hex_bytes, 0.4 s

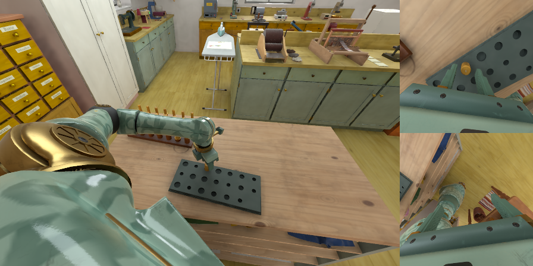R 444 245 -117, -1 100 1, 70 1 -71, 110. L 32 551 386, 13 99 8, 50 0 -87, 42. Base. Camera 613, 0 70 72, 100 0 0

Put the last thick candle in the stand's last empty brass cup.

8008008008008008000007D78048E48008008009D5800800800
